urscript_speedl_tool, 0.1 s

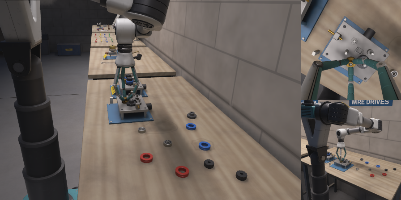R -100 389 961, -1 100 0, 29 0 -96, 11, tips 0 -12 199, 10 5 199, -10 6 199. Base. Camera 1281, 1 38 92, 100 -2 0

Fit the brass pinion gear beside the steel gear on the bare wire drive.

speedl(in_tool([0.002, 0.000, -0.014, 0.00, 0.00, 0.00]), a=5)
rq_move(255)
set_thumb([0.000, -0.036, 0.010])
set_index([0.047, 0.028, 0.020])
set_middle([-0.053, 0.029, 0.023])
set_base([0.000, 0.000, 0.00])
